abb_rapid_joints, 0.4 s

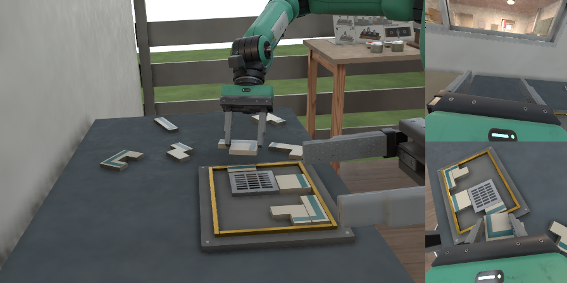R joints 90 50 -106 118 -87 39 -16, 514 -92 67, 11 60 -79, 98 -19 0, 58. L joints -13 29 43 142 -133 55 -1, 460 474 255, 100 4 -7, 4 -100 -7, 110. Torso joints 590. Base. Camera 539 797 414, 4 -93 -36, -100 -3 -5
T_ROB_R: MoveAbsJ [90.2,50.1,-106.4,118.0,-87.4,38.6,-16.2], vmax, fine, tool0;
T_ROB_R: g_MoveTo 57.7;
T_ROB_L: MoveAbsJ [-13.2,29.2,43.4,142.3,-133.2,54.6,-0.7], vmax, fine, tool0;
T_ROB_L: g_MoveTo 110.0;
Set_torso [589.6];
Set_base [0.0,0.0,0.0];

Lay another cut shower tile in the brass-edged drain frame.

T_ROB_R: MoveAbsJ [88.1,45.5,-106.2,124.1,-89.9,39.5,-18.1], vmax, fine, tool0;
T_ROB_R: g_MoveTo 47.4;
T_ROB_L: MoveAbsJ [-13.1,29.3,43.4,142.3,-133.2,54.7,-0.7], vmax, fine, tool0;
Set_base [0.0,0.2,0.0];
